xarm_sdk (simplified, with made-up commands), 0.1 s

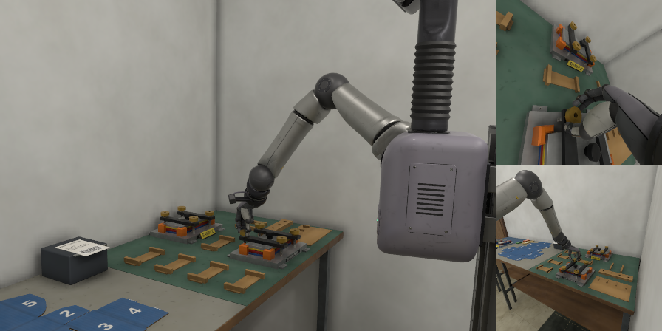R 512 -362 918, 0 0 -100, 62 -78 0, 30, tips 11 18 104, 20 60 105, 5 61 105, -8 34 55. Base. Camera 105 853 1307, 31 -94 -15, -95 -31 2
arm.set_servo_cartesian([511.7, -362.1, 918.2, -179.8, 0.2, 38.3])
arm.set_gripper_position(316)
arm.move_thumb(11.1, 17.9, 104.1)
arm.move_index(20.2, 60.5, 105.4)
arm.move_middle(5.3, 60.5, 105.3)
arm.move_ring(-8.2, 33.5, 55.3)
base.move(0.0, 0.0, 0.0)

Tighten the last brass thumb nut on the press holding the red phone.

arm.set_servo_cartesian([509.2, -361.8, 917.7, -179.8, 0.2, 38.3])
arm.set_gripper_position(267)
arm.move_thumb(9.2, 22.8, 103.9)
arm.move_index(20.2, 60.7, 105.5)
arm.move_middle(5.3, 60.7, 105.3)
arm.move_ring(-8.2, 34.2, 55.8)
